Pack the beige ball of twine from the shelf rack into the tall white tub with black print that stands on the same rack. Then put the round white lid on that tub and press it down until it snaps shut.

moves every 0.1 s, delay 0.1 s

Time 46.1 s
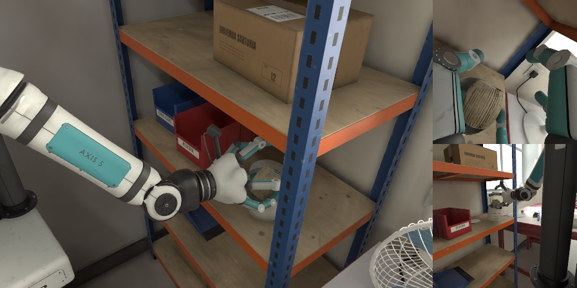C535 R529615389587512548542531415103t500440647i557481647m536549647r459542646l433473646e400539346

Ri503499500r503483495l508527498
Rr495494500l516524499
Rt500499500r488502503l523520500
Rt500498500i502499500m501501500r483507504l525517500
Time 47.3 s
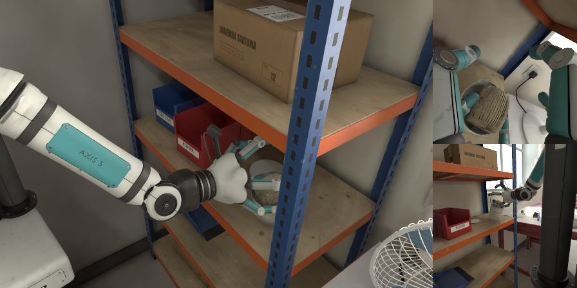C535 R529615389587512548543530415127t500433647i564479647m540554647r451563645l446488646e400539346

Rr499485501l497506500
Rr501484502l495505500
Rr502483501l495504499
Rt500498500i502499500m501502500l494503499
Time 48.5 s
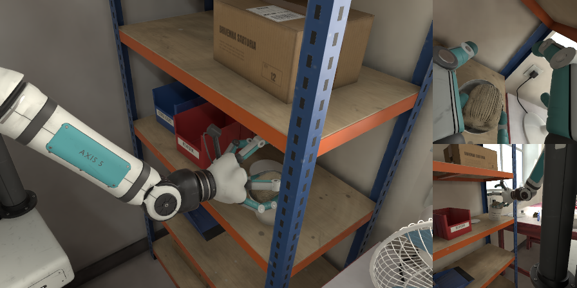C535 R529615389587512548542531415125t500428647i569478647m542558647r456552647l430479647e400539346

R499498499r501504500
R499497500r502506500l499499500
R499496500r502506499l501496500
Rr500504499l502496500
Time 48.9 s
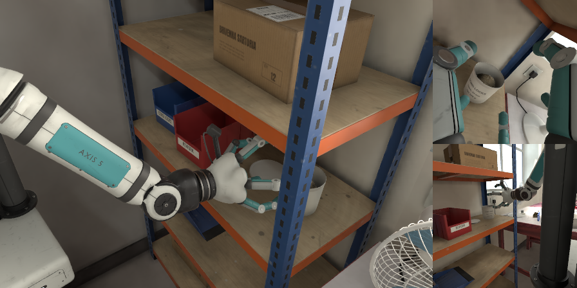C535 R529615389587512548542531415128t500427647i569478647m543559647r457555647l429481646e400539346

Rr500503499l501497500
hold
hold
hold
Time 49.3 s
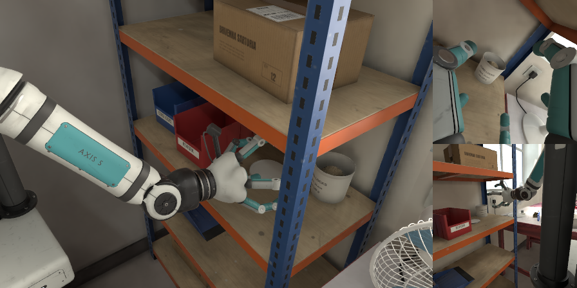C535 R529614389587512548542531415129t500427647i569478647m543559647r457559646l430478646e400539346

R499500499
hold
hold
hold
R505504506500501500500t500497500i503499500m502503500r498502500l497499500
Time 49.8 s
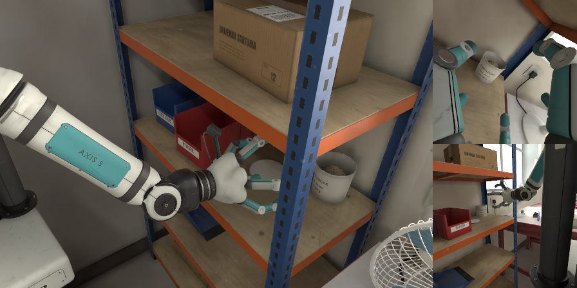C535 R529615389587512548542531415129t500427647i569478647m543559647r457559646l430478646e400539346

R512509512500503499500t500494500i506498500m504506500r496505500l494498500
R521513520499505500500t500493500i506498500m504506500r496506500l494498500
R527514526499506501500r497504500
R530514529499507503500l498499500
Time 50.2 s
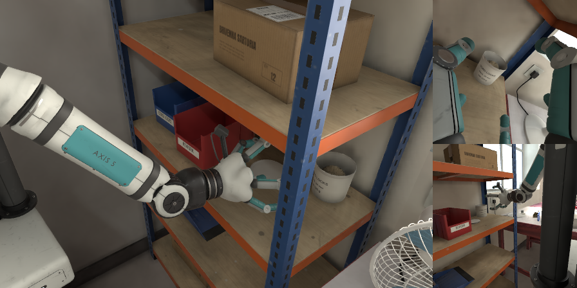C535 R534618394589512544539530413141t500421647i574476647m546564647r454563647l425476647e406541349

R529512527499507504500
R523508522499505503500
R515505514500504502500
R507501507
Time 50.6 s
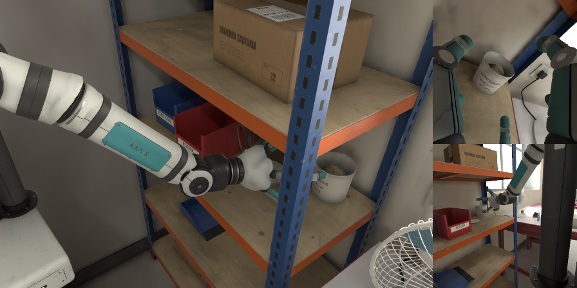C535 R547624405592516536530530409145t500419647i576476647m547565647r453565647l424475647e415548357

hold
hold
hold
Rt500498499i503499499m502502499r499502499l498499499
Rt500489496i512496496m508510496r493510497l488496497
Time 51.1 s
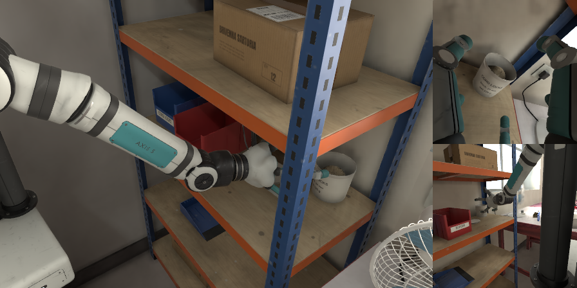C535 R549625407592517534528531409145t500419647i576476647m547565647r453565647l424475647e416549358

Rt500478490i525492490m515521490r485520490l476492490
Rt500472486i530490485m519526485r481525485l470490485
Rt500477486i524492485m515521485r485521485l476492485
Ri514495490
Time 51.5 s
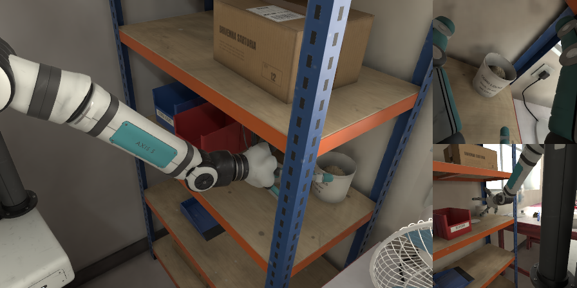C535 R549625407592517534528531409158t500392635i603467636m564589636r436588635l396466635e417549358

Rt500494494
hold
hold
R509500503t500503503i496501503m498497503r502497503l504501503
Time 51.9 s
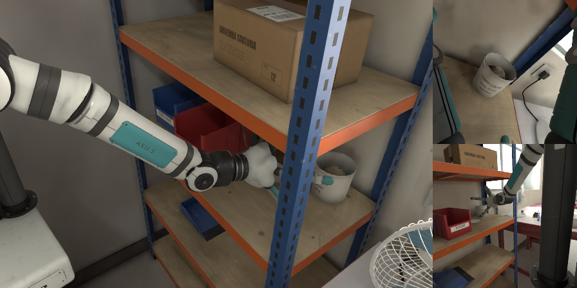C535 R549625407592517534528531409158t500383627i613463628m569596629r431596629l389464630e417549358

R519500507t500507506i492503505m495493505r505493505l508503505
R527502509t500510508i489504507m493491507r507491507l505502503
R531501511t500506505i496502502m497496502r503496502l505502502
R532501511t500505504i496501503m498497502r502496503l505502503
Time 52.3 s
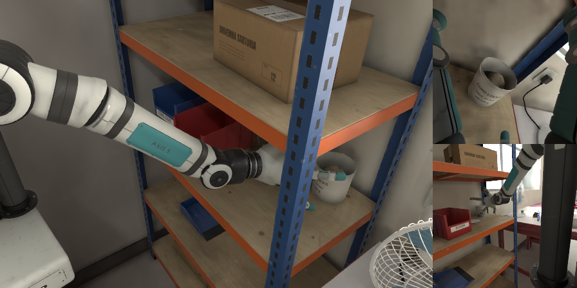C535 R558625410592517534528531409158t500392634i604466634m564588634r436588635l395466634e421553360

R531501511499500500500t500501501i498500501r501498501l503501502
R527500509t500504502i492502504m496494504r504494504l506502504
R522500508500500500500t500501500i499500500m499498501r501499501l501500501
R517499506t500501500i498501501m499499501r501499501l501500500
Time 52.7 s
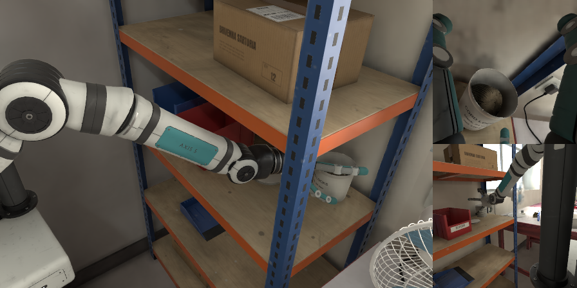C535 R571626415592518534528530409158t500395637i599468637m561584637r439584637l401468637e430562363

R513499505t500503502i495502503m497496503r503496503l504501502
Rt500498499i501500499m501501499r500501500l499500500
R501499501t500501501i498501502m498497502r502497502l504501503
R499498500t500498499i503499498m502503498r498503498l497499499
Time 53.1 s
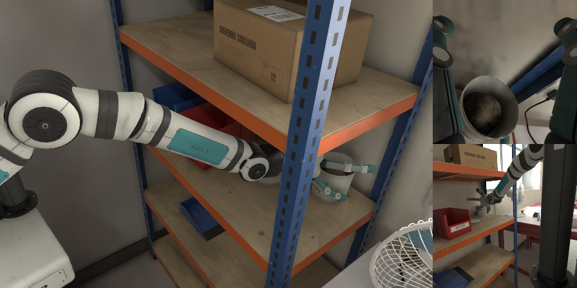C535 R576626417592518534527530409158t500396637i598468638m561583638r440583638l402468638e433566364

Rt500500501i502499499m501501500r500500501l499500500
Rt500499499i502499499m501502499r499501499
Rt500503502i496501503m497496503r503496503l505502503
Rt500502501i501500500m499499501r501499500l502500501
Rt500499500i501500500l501500501
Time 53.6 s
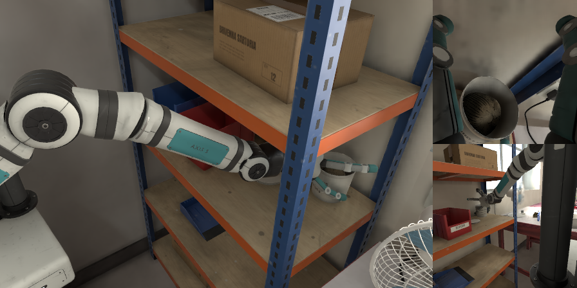C535 R576626417592518534528530409158t500397638i598468638m560583638r440582639l403469639e434566365

Rt500502501i496501502m497497502r502496502l505501502
Rt500500501i499500501m500500501r499501500l501500501
Rt500504503i497501503m499498502r501499502l501501501
Rt500503502i497501502m498497502r501499501l503501502
Rt500502501i499501501m499498501r500500501l500500501
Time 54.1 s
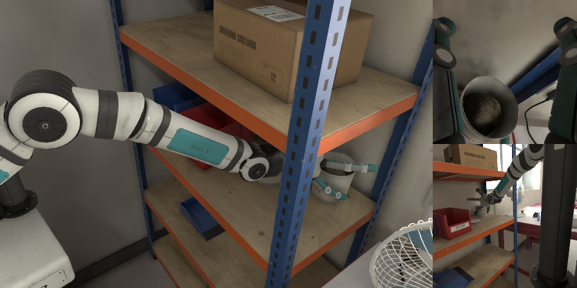C535 R576626417592518534528530409158t500399640i597468640m559582640r441581640l405469640e434566364

Rt500502501i496501502m498497502r501498501l502501501
Rt500505503i492503504m496494504r504494504l506502503
Rt500502502i497501502m499499501r502497502l502501501
Rt500501501i498501501m499499501r502497502l503501502
Rt500504501i495502502m497496502r504495503l507502503
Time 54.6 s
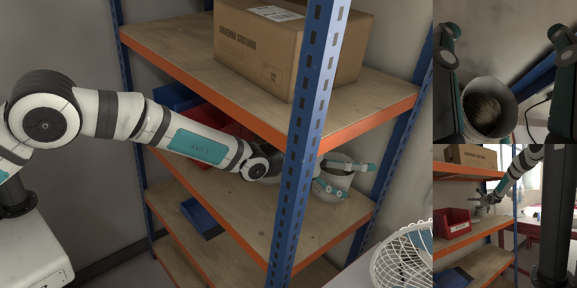C535 R576626417592518534528530409158t500403642i591471643m556577643r443578643l409470643e434566364

Rt500502501i499500501m499499501r501499501l501500501
Rt500501501m499499501r501499501l500500501
Rt500500501m501501500r499501500l498499500
hold
Rt500503502i497501502m499498501r501499501l502501501
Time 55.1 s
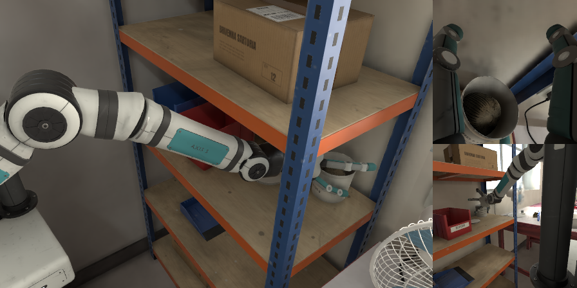C535 R576626417592518534528530409158t500405644i590471644m555576644r445576645l411471645e434566364

Rt500505502i494502502m497496502r504495502l508503503
Rt500503501i499500500m499499500r501499501l503501501
Rt500503501i498501501m498498501r502498501l502501501
Rt500500499i495502502m497495502r503495502l504501501
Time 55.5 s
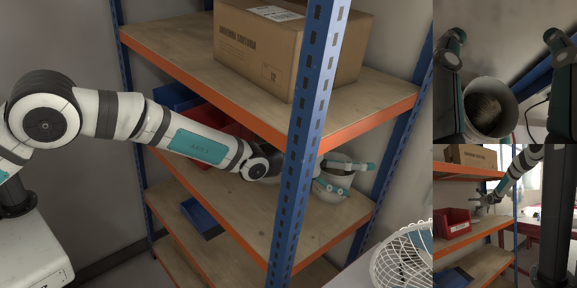C535 R576626417592518534528530409158t500409646i586472645m553574645r447574646l415472646e434566365

Rt500503501i489504504m493491504r506490504l509503503
Rt500505502i487504504m493490504r508489504l512504504
Rt500502501i494502502m496495502r504493503l507503503
Rt500502500i496501501m497496501r503492502l507505502
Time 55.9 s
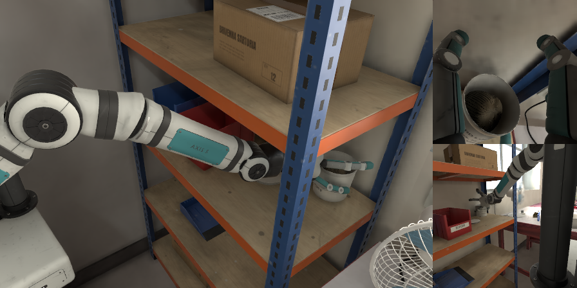C535 R576626417592518534528530409151t500413647i576476649m547565649r453570648l420471648e434566365

Rt500501500i497501501r502492502l506505502
hold
R499499500t500499500i501499500m501501500r500495501l503504501
Rt500500501i500499500m500500501r501493502l505505502
